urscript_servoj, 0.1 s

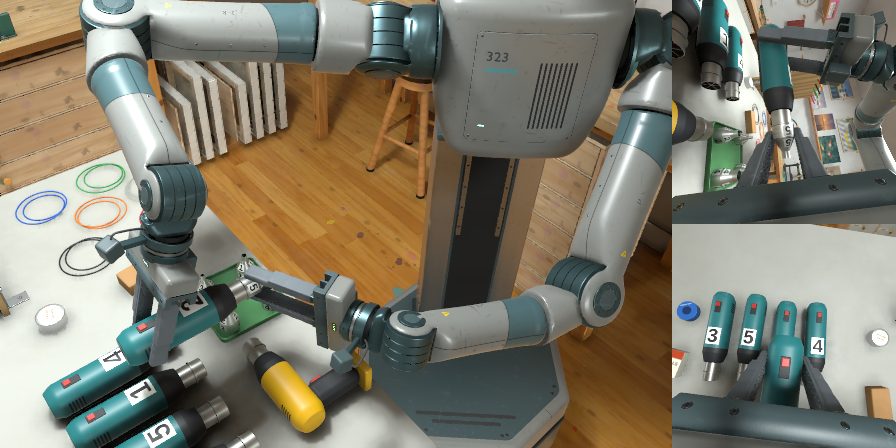R joints -46 104 36 114 -106 75 88, 525 -572 946, 21 -26 -94, -77 -64 0, 54. L joints 41 -15 -60 72 -73 50 19, 409 -431 958, -39 -92 -1, 1 -2 100, 35. Torso joints 695. Camera 1108 -246 1724, -74 -6 -67, -7 100 -1
servoj([-0.8083, 1.8064, 0.6255, 1.9938, -1.8529, 1.3011, 1.5330]) # right
rq_move(146) # right
servoj([0.7092, -0.2537, -1.0514, 1.2551, -1.2826, 0.8738, 0.3356]) # left
rq_move(186) # left
set_torso([0.695])

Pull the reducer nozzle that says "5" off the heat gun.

servoj([-0.8060, 1.8074, 0.6272, 1.9919, -1.8450, 1.3045, 1.5296]) # right
rq_move(167) # right
servoj([0.7038, -0.2415, -1.0564, 1.2800, -1.2865, 0.8688, 0.3472]) # left
rq_move(206) # left
